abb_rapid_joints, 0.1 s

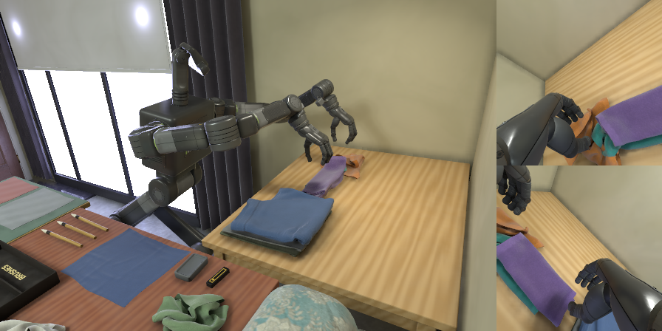R joints 111 4 -91 78 -112 79 -109, 585 88 918, -3 0 -100, 99 10 -3, 36, tips 15 22 124, 21 73 125, 4 73 125, -12 73 121, -27 75 109. L joints 83 47 -47 86 59 -90 27, 620 321 918, -9 -1 -100, -100 -1 9, 36, tips 15 -21 124, 21 -72 125, 4 -73 125, -12 -73 122, -27 -75 110. Torso joints 171. Base. Camera 916 -1047 1413, -44 81 -40, 89 45 -7
T_ROB_R: MoveAbsJ [111.5,3.8,-90.9,77.8,-112.2,79.2,-108.9], vmax, fine, tool0;
T_ROB_R: g_MoveTo 36.1;
T_ROB_R: Set_thumb [14.9,21.5,124.4];
T_ROB_R: Set_index [20.9,72.6,125.3];
T_ROB_R: Set_middle [3.9,72.7,125.0];
T_ROB_R: Set_ring [-12.3,72.7,121.4];
T_ROB_R: Set_little [-27.1,74.9,108.7];
T_ROB_L: MoveAbsJ [83.3,47.4,-47.2,86.3,58.8,-90.0,27.3], vmax, fine, tool0;
T_ROB_L: g_MoveTo 36.1;
T_ROB_L: Set_thumb [15.1,-21.5,124.4];
T_ROB_L: Set_index [20.9,-72.4,125.3];
T_ROB_L: Set_middle [4.0,-72.7,125.2];
T_ROB_L: Set_ring [-12.5,-73.1,121.9];
T_ROB_L: Set_little [-27.0,-74.9,109.6];
Set_torso [170.6];
Set_base [0.0,0.0,0.0];

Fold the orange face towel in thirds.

T_ROB_R: g_MoveTo 36.6;
T_ROB_R: Set_thumb [14.9,21.3,125.0];
T_ROB_R: Set_index [21.0,72.5,125.3];
T_ROB_R: Set_middle [3.9,72.6,125.0];
T_ROB_R: Set_ring [-12.3,72.2,121.3];
T_ROB_R: Set_little [-27.0,75.0,108.7];
T_ROB_L: MoveAbsJ [82.9,48.0,-47.0,85.8,59.0,-89.4,26.4], vmax, fine, tool0;
T_ROB_L: g_MoveTo 35.9;
T_ROB_L: Set_thumb [14.9,-21.2,124.4];
T_ROB_L: Set_index [21.0,-72.9,125.3];
T_ROB_L: Set_middle [4.1,-73.0,125.3];
T_ROB_L: Set_ring [-12.5,-73.2,121.9];
T_ROB_L: Set_little [-27.0,-75.1,109.6];
Set_base [-0.1,0.0,0.0];
